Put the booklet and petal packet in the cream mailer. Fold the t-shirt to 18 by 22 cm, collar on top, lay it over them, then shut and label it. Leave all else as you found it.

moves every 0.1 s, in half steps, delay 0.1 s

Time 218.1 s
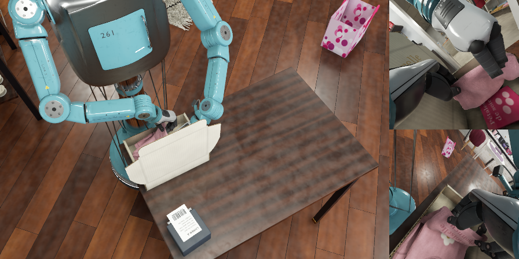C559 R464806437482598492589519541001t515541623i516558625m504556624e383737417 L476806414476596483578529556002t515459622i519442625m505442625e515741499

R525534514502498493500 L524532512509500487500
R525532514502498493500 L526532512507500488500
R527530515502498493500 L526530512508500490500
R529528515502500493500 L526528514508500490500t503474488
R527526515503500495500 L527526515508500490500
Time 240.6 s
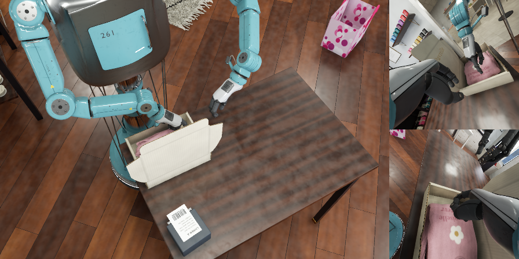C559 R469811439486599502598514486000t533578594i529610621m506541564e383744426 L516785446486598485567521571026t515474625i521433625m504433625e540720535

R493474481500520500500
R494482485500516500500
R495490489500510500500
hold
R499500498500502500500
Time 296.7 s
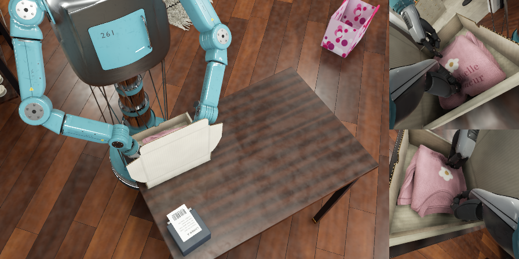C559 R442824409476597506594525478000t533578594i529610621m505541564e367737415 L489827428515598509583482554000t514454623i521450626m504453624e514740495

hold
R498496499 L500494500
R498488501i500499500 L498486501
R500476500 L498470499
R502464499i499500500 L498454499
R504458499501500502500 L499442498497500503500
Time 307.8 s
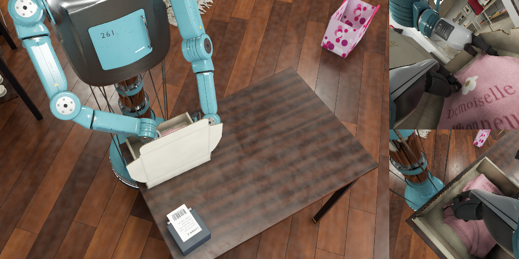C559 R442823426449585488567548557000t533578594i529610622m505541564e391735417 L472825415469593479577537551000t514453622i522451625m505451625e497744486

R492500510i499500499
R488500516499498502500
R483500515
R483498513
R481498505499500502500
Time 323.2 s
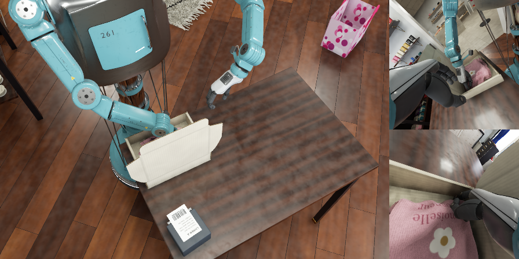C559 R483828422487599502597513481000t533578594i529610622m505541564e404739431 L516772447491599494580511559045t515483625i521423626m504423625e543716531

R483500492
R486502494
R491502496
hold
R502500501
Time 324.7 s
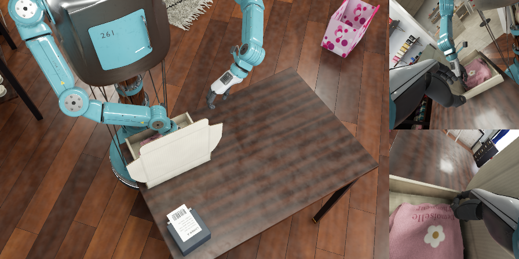C559 R481814422485599503597515481000t533578594i528610622m505541564e396737422 L516772447491599494580511559045t515483625i521423626m504423625e543716531

R461466494502500508500
R452470492503500510500
R444474492503500510500
R438478492502500508500
R433482489502500508500
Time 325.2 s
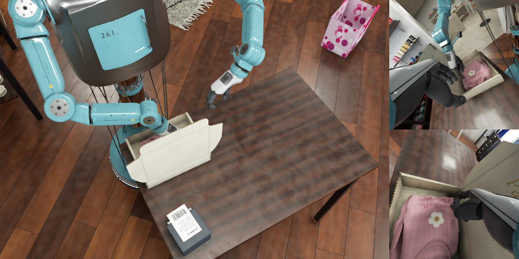C559 R469805421478598504596522481000t533578594i528610622m505541564e386734415 L516772447491599494580511559045t515483625i521423626m504423625e543716531

R435488491502500508500
R444492492502500506500
R459496495501500504500
R474498495501500504500
R487500499
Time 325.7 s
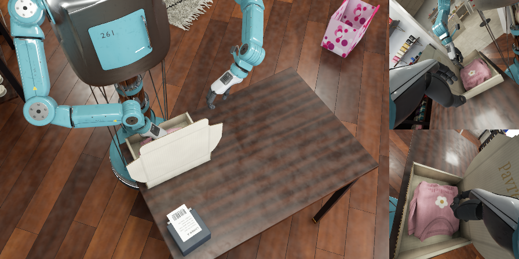C559 R454802419474596505595527481000t533578594i528610622m505541564e373732411 L516772447491599494580511559045t515483625i521423626m504423625e543716531

hold
R500500500
hold
hold
hold
R502500499
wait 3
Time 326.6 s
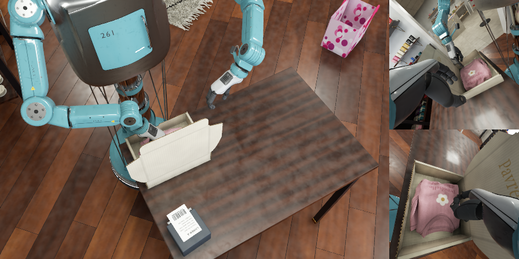C559 R452802418473596505594528481000t533578594i528610622m505541564e372732411 L516772447491599494580511559045t515483625i521423626m504423625e543716531

R501500502500498500500
R499500504501496502500
R499500511502490501500e505492495
R498500517503486503500
R500500523505480503500
R500502529505476505500
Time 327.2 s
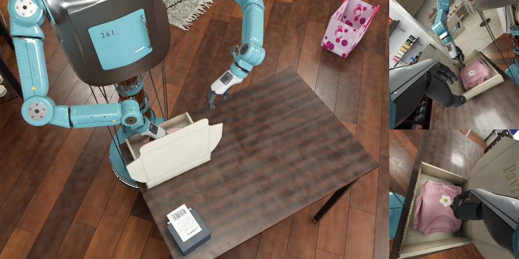C559 R452802421471595505595530490000t533578594i528610622m505541564e373731410 L516772447491599494580511559045t515483625i521423626m504423625e543716531

R502502531505472505500
R505502532506472507500
R506502531508472506500
R506502531508472506500
R508502529507470504500
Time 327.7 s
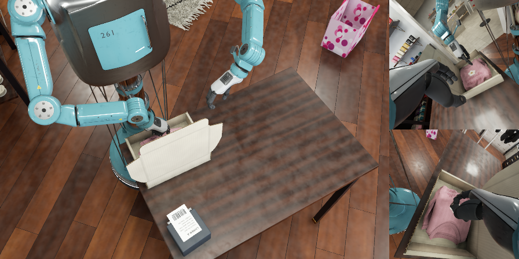C559 R453802429465594502593534516000t533578594i528610622m505541564e378730410 L516772447491599494580511559045t515483625i521423626m504423625e543716531

R509502526507470504500
R514506527507472504500
R516510529507472504500
R518518528507472504500
R519526526509472504500
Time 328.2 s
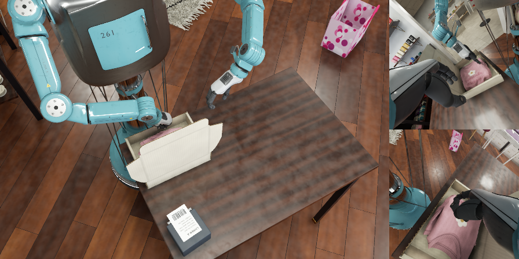C559 R456804436461592498583536542000t533578594i528610622m505541564e387730412 L516772447491599494580511559045t515483625i521423626m504423625e543716531

R517536524509476504500
R512544520507480502500
R506556513502486501500
R501564510
R497558505
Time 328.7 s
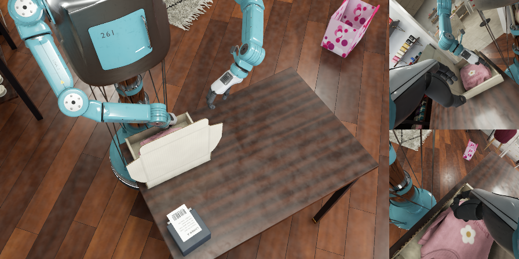C559 R459816441459591496573535558000t533578594i528610622m505541564e397734420 L516772447491599494580511559045t515483625i521423626m504423625e543716531

R498546501
R498532499
R499518498
R499508498
hold
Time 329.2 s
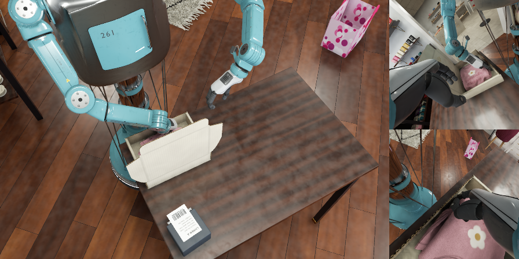C559 R458825441459591496573535558000t533578594i528610622m505541564e400738426 L516772447491599494580511559045t515483625i521423626m504423625e543716531

hold
R496502501
R492502500
R486502495
R483500490
R480500489502500499500e483496482
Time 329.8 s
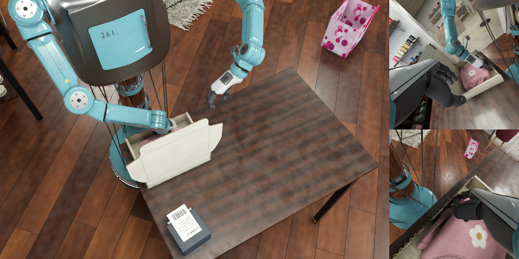C559 R457825441460591496574535558000t533578594i528610622m505541564e398738425 L516772447491599494580511559045t515483625i521423626m504423625e543716531

R478500489
R480498489499500502500
R482498488497500505500
R485496492496498507500
R490496492496498507500
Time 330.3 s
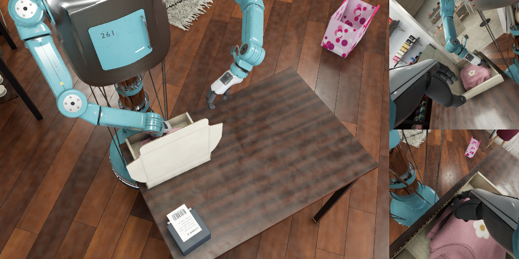C559 R452825438459591495573536558000t533578594i528610622m505541564e394737421 L516772447491599494580511559045t515483625i521423626m504423625e543716531

R497498488
R504500482499500502500
R509500479
R511498478
R509498481
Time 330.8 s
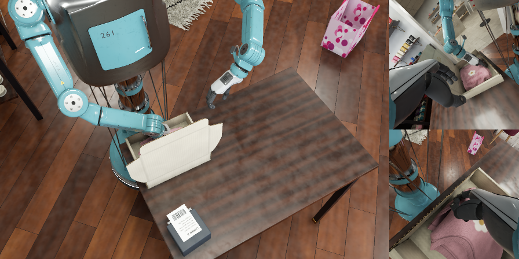C559 R451824434455589493571540558000t533578594i528610622m505541564e396736421 L516772447491599494580511559045t515483625i521423626m504423625e543716531

R505500486499500502500
R501500498
R498500507
R491500513
R486500518
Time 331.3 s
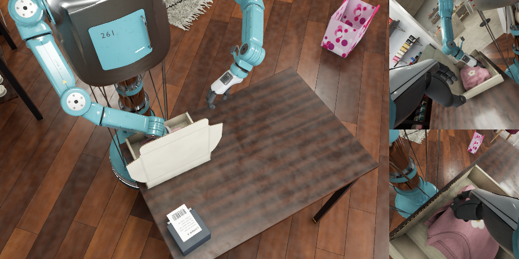C559 R452824432454589493571541557000t533578594i528610622m505541564e398736422 L516772447491599494580511559045t515483625i521423626m504423625e543716531

R484500517499500502500
R483500513499498502500
R480498503497498503500
R476498494497500505500
R472498489497500505500
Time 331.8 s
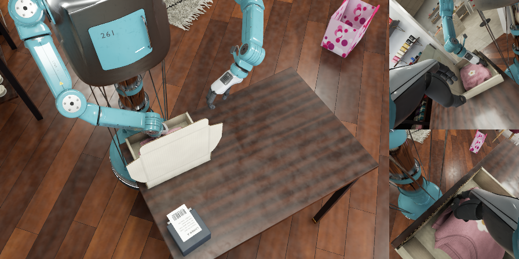C559 R448824436453588491570543557000t533578594i528610622m505541564e394736420 L516772447491599494580511559045t515483625i521423626m504423625e543716531

R472498489497498505500
R480498487497498505500
R491498488
R500498484499500502500
R506498478499500502500
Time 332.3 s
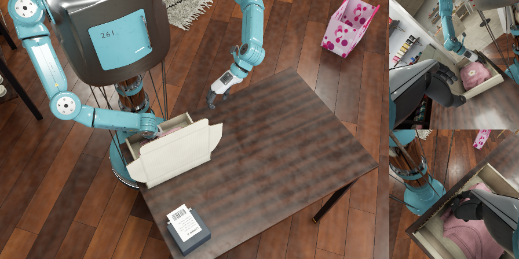C559 R442823432450586488567547557000t533578594i528610622m505541564e390736418 L516772447491599494580511559045t515483625i521423626m504423625e543716531

R512500474
R512500474
R511500480
R507500488498500501500
R501500498
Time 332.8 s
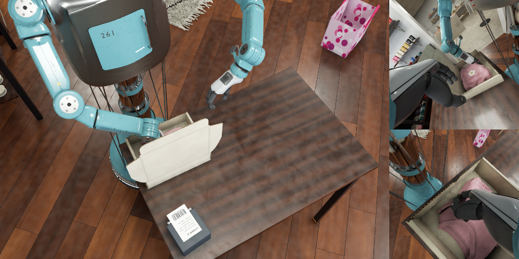C559 R444823426449585488567548557000t533578594i529610622m505541564e394734418 L516772447491599494580511559045t515483625i521423626m504423625e543716531

R497500505
R491500513
R486500518501500502500
R483500521e490498492
R482500519499500502500
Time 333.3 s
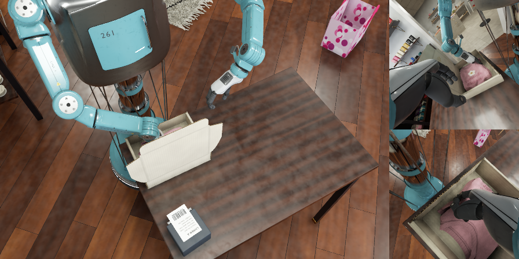C559 R443823428448585487566549557000t533578594i528610622m505541564e392735418 L516772447491599494580511559045t515483625i521423626m504423625e543716531

R482498511
R480498503499498502500
R476498494497498505500
R472498489497498505500
R472498487497500505500
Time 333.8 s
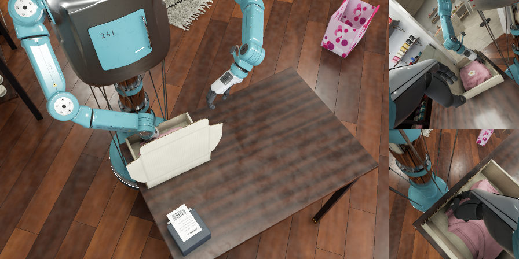C559 R438823430447583485565551556000t533578594i528610622m505541564e389734416 L516772447491599494580511559045t515483625i521423626m504423625e543716531

R476498488497500505500
R486498487
R496500486499498502500
R505500482
R510500476
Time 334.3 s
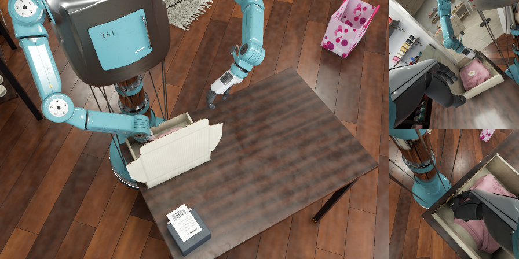C559 R433822427444581484563554555000t533578594i528610622m505541564e386733414 L516772447491599494580511559045t515483625i521423626m504423625e543716531

R511500472499500502500
R510500475
R509500481
R506500490
R500500500
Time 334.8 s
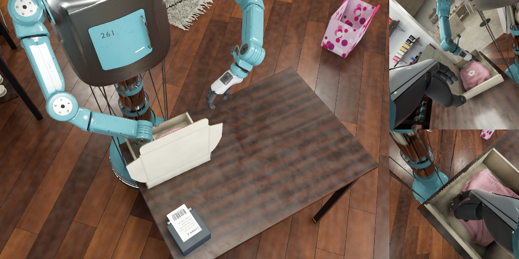C559 R435822421443580483562556556000t533578594i529610622m505541564e390732415 L516772447491599494580511559045t515483625i521423626m504423625e543716531

R495498512
R491496521
R488490526
R491466521
R497444513501502498500
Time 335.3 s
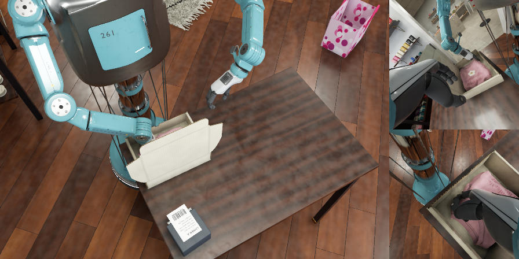C559 R434821424443580482562556556000t533578594i528610622m505541564e387733414 L516772447491599494580511559045t515483625i521423626m504423625e543716531

R502446506500510494500
R503460503499518490500e471480479
R504470499497524488500
R504474499497526488500
R504478499495526489500
